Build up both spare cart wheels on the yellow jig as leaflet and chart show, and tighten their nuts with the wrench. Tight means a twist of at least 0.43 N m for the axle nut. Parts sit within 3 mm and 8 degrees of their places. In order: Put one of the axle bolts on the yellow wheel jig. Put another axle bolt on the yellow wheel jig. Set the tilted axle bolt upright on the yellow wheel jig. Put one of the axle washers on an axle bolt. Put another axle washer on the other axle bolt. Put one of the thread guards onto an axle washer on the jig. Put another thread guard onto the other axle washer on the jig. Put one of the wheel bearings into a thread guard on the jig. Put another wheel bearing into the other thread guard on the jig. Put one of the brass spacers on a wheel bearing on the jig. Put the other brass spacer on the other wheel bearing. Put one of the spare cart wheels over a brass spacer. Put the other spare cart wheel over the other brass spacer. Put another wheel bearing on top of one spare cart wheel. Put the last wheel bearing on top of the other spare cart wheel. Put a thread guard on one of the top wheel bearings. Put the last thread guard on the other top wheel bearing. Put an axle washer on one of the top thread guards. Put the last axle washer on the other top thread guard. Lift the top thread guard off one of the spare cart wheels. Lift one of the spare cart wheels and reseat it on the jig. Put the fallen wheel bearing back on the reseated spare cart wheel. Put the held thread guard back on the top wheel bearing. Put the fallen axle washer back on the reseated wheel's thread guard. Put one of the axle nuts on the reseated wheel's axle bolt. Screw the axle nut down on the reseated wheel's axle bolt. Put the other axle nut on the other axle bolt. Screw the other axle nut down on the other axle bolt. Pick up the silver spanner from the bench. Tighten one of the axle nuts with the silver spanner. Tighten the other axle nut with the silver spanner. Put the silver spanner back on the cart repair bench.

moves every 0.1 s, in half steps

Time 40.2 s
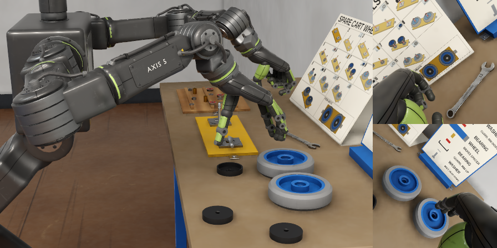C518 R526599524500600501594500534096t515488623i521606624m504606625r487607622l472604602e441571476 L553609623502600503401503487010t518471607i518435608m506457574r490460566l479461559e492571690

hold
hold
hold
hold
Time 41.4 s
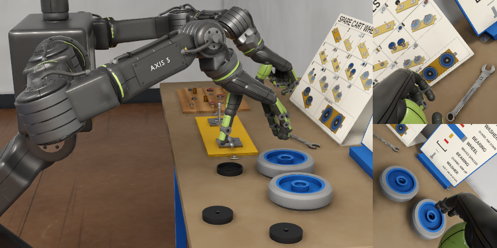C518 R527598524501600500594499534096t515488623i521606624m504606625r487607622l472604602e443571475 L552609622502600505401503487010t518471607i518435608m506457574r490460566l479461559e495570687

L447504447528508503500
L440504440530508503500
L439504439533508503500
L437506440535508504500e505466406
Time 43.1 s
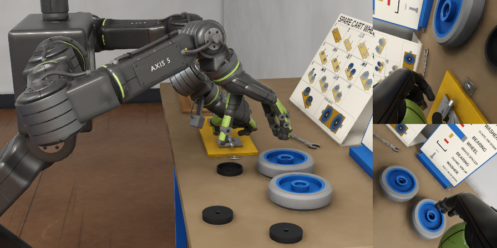C518 R527598523501600500594499534096t515488623i521606624m504606625r487607622l472604602e443571475 L523624594501582558400500502010t518471607i518435608m506457574r490460566l479461559e496569643

L495520496500490500500e496528485
L496524495500488500500e496536482
L497522498500490500500e495532486
L497518500
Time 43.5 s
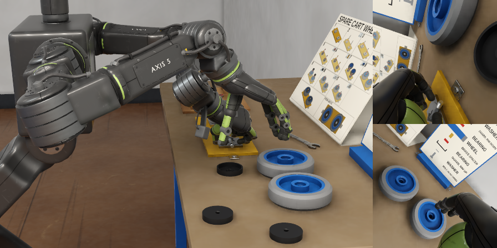C518 R527598523501600500594499534096t515488623i521606624m504606625r487607622l472604602e443572475 L522630592497582557400499495010t518471607i518435608m506457574r490460566l479461559e495576640

L497512500
hold
hold
hold
Lt500495500i500505500
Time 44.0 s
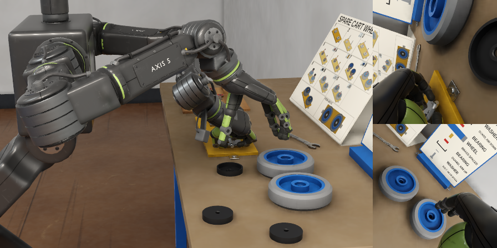C518 R527598523501600500594499534096t515488623i521606624m504606625r487607622l472604602e443572475 L522631592497582558400500495010t518471607i518435608m506457574r490460566l479461559e495577640

L498498503
Li501505500
Lt500498500i501505500
Li501505500
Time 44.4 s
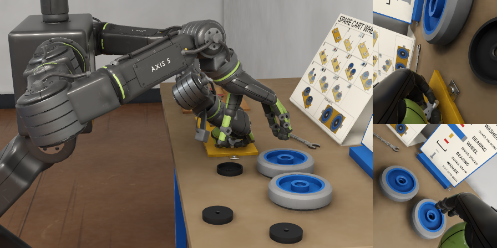C518 R527598523501600500594499534096t515488623i521606624m504606625r487607622l472604602e443572475 L522631592497582558400500495001t518466606i519442608m506457574r490460566l479461559e495577640

Lt500498500i500505500
Lt500498500i500505500
Lt500501500i500501500
Lt500499498i500502498m500500499r500500499
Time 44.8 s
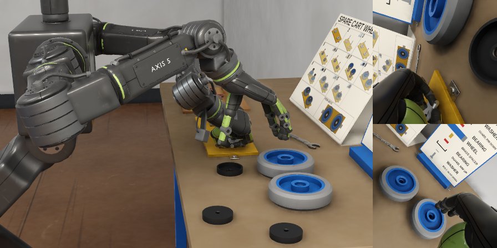C518 R527598523501600500594499534096t515488623i521606624m504606625r487607622l472604602e443572475 L522631592497582558400500495000t518466607i519445608m506457574r490460566l479461559e495577640

Lt501496497i501504497m500500497r500500497l500499498
Lt501494497i501505497l501500497
L499498502m500500497r500500497l501499497
L499494502t500494498i501505498m500500497r500500497l501499497
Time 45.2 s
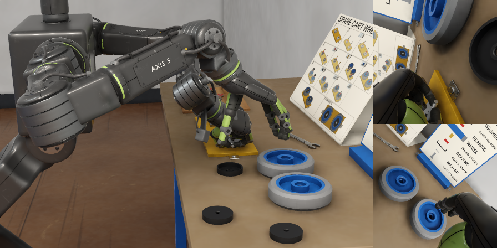C518 R527598524501600500594499534096t515488623i521606624m504606625r487607622l472604602e443572475 L522631593497582558400500495000t518464605i519446607m507456570r490460563l479461556e495577640

L499486502m500500497r500500497
L499480502i501506497m500500497r500500497l500500498
L499478502m500500497r500500497l500500498
L496476502
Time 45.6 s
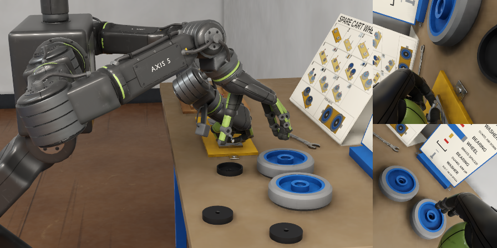C518 R527598523501600500594499534096t515488623i521606624m504606625r487607622l472604602e443572475 L522627593497582558400500495000t517464606i519446608m507456566r491460559l479460553e495575640

L496472502m500500497r499499498l500499498
L499468502e498474499
L499464502e498468496
L497462500m500499498r500499499l500499499e497466498
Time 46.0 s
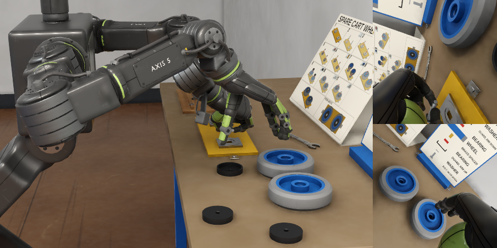C518 R527598523501600500594499534096t515488623i521606624m504606625r487607622l472604602e443571475 L522620593497582558400500495000t517464606i519446608m507456564r490459557l479459552e495570640

L497462500e497470498
L497472500e497478498
L499484502r500499499
L498496503
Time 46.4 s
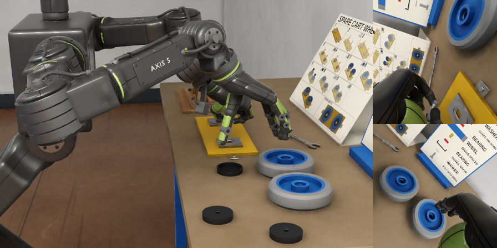C518 R527598523501600500594499534096t515488623i521606624m504606625r487607622l472604602e443571475 L522616593497582558400500495000t517464606i519446608m507455563r490458556l478458551e495565640

hold
hold
L496498505492498497500
L494496511485496496500
L495496514482496497500
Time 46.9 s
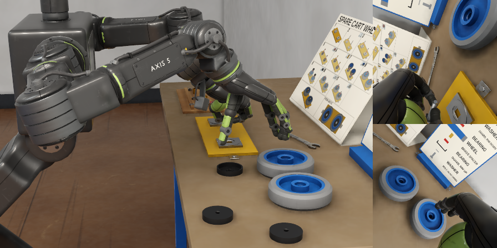C518 R527598523501600500594499534096t515488623i521606624m504606625r487607622l472604602e443571475 L522616593497586552400501493000t517464606i519446608m507455563r490458556l478458551e496566643

L493496512482496494500
L494496511482496494500e505496526
L494496511482496497500e504490528
L493496512482496497500e504490525
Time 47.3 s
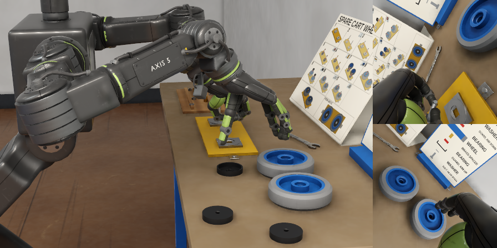C518 R527598523501600500594499534096t515488623i521606624m504606625r487607622l472604602e443571475 L521616595499592539401503490000t517464606i519446608m507455563r490458556l478458551e497565650

L493496512484496495500e502490527
L493496512484496495500e502494527
L493496512484496495500e503502530
L494496511482496497500e504514528
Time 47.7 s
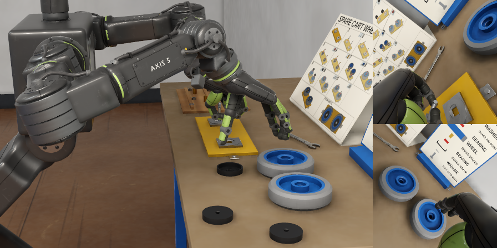C518 R527598523501600500594499534096t515488623i521606624m504606625r487607622l472604602e443571475 L520615597502597526401505486000t517464606i519446608m507455563r490458556l478458551e498565659

L494498511482496497500e504524528
L493498512484496495500
L493498512484496495500
L493496512484496495500
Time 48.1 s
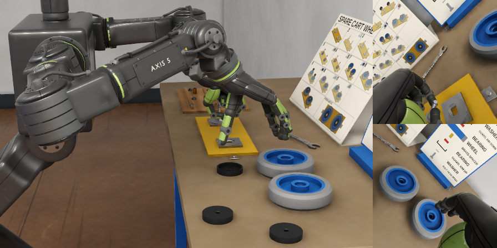C518 R527598524501600500594499534096t515488623i521606624m504606625r487607622l472604602e443571475 L519615599504599515402507483000t517464606i519446608m507455563r490458556l478458551e498568664

L493496512484496495500
L493498512482496497500
L493498512482496497500
L493498512484498495500
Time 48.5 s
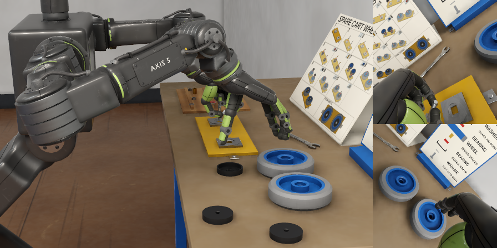C518 R527598524501600500594499534096t515488623i521606624m504606625r487607622l472604602e443571475 L518615600507600502402507479000t517464606i519446608m507455563r490458556l478458551e498571671

L493498512484498495500
L493498512482496494500
L493498512482496494500
L494498511484496495500
